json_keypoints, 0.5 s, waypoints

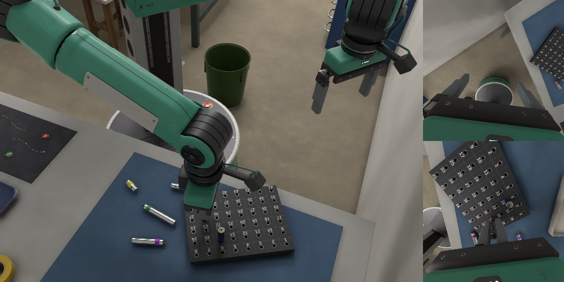R 727 -190 52, 0 0 -100, 78 -62 0, 12. L 680 137 179, 0 0 -100, 0 -100 0, 110. Camera 1105 -371 729, -59 30 -75, 44 90 1
{"right": {"points": [726.5, -190.8, 172.4, 714.1, -180.4, 52.4, 739.4, -200.4, 52.4]}, "left": {"points": [680.0, 136.6, 299.3, 679.8, 71.7, 179.3, 679.5, 201.7, 179.4]}}

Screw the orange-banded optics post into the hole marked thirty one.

{"right": {"points": [726.3, -192.0, 172.3, 707.7, -176.6, 52.4, 745.2, -206.7, 52.3]}, "left": {"points": [679.7, 136.6, 299.1, 679.7, 71.7, 179.1, 679.5, 201.7, 179.2]}}
